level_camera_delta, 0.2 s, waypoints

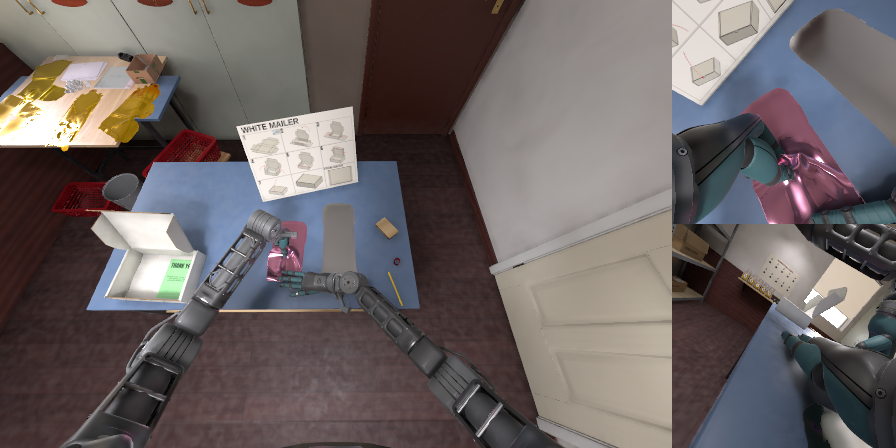R -112 865 155, -36 93 5, -92 -37 14, 31, tips 56 104 75, 27 144 96, 6 155 98, -18 146 96. L -189 797 274, -1 87 -50, -2 -50 -87, 0, tips 15 -38 125, 17 -52 125, 6 -45 64, -10 -42 57. Base. Head 0 64. Camera 1594, 0 90 44, 100 0 0

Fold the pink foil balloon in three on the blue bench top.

R502505496499499498498t500500500i500498503m501498502r503495506 L500492495500500500501t501488496i501508497m500500500r500500500 B500500500
